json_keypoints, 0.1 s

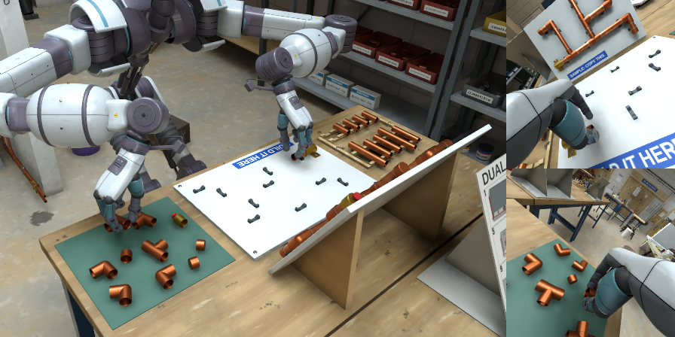R 678 -445 871, 0 0 -100, 15 -99 0, 10, tips 21 36 153, 24 76 155, 9 55 80. L 680 104 857, 0 0 -100, -100 -5 0, 13, tips 21 -34 153, 23 -82 155, 9 -54 93. Base. Camera 1481 -783 1607, -61 55 -57, 65 76 4
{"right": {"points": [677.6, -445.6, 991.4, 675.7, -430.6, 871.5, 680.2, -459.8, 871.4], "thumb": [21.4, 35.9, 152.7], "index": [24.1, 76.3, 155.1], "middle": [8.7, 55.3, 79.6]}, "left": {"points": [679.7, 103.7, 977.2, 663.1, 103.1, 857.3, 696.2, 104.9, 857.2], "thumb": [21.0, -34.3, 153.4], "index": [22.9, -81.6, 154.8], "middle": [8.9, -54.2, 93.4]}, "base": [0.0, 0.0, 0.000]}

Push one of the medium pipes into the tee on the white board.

{"right": {"points": [678.6, -392.9, 1007.4, 675.3, -386.1, 887.2, 680.7, -405.3, 887.7], "thumb": [23.1, 52.6, 148.1], "index": [26.3, 59.9, 148.9], "middle": [8.7, 55.3, 79.5]}, "left": {"points": [686.9, 132.6, 1003.2, 670.1, 130.1, 883.3, 703.4, 135.7, 883.2], "thumb": [21.1, -33.8, 153.4], "index": [22.8, -82.0, 154.8], "middle": [8.9, -54.2, 93.5]}, "base": [0.0, 0.2, 0.000]}
